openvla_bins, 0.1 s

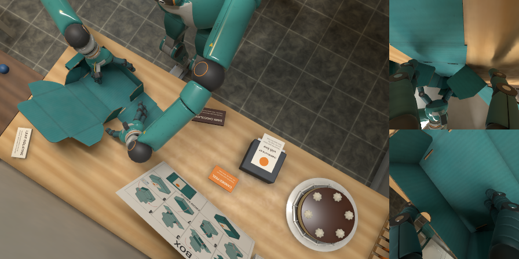R -296 -208 1142, 25 32 91, -95 24 18, 119, tips 0 -69 146, 12 67 147, -12 67 146. L -248 -40 1104, -37 -45 82, -80 59 -3, 126, tips 0 76 145, 12 -75 146, -12 -76 146. Base. Camera 1105, -1 -21 -98

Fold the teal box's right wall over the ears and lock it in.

128 128 128 128 128 128 210 128 128 128 128 128 128 128 128 128 125 122 132 129 128 135 255 128 129 127 128 127 127 128 127 127 128 128 128
